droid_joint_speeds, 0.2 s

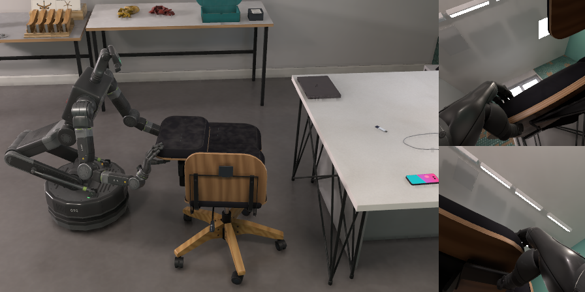R joints 31 28 15 83 5 56 38, 611 -424 752, 92 23 31, -30 -8 95, 87, tips 14 -3 125, 21 103 125, 4 94 125, -13 97 121, -28 97 106. L joints 48 6 -4 45 -4 57 12, 741 212 529, 98 -17 -8, -8 2 -100, 51, tips 15 -14 125, 21 -80 125, 4 -80 125, -13 -78 121, -27 -77 109. Torso joints 38. Base. Camera 1054 -2649 2197, -6 85 -53, 100 7 1

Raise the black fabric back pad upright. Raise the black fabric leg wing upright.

[0.00, 0.00, 0.00, 0.00, 0.00, 0.00, 0.00, 0.31, 0.000, 0.000, 0.000, 0.000, -0.015, -0.004, 0.000, -0.008, 0.000, 0.000, -0.029, -0.001, 0.000, -0.020, 0.010, 0.00, 0.00, 0.00, -0.01, 0.00, 0.00, 0.00, 0.62, 0.000, 0.000, 0.000, 0.000, 0.000, 0.000, 0.000, 0.000, 0.000, 0.000, 0.000, 0.000, 0.000, 0.000, 0.000, 0.000, 0.000, 0.000, 0.00]
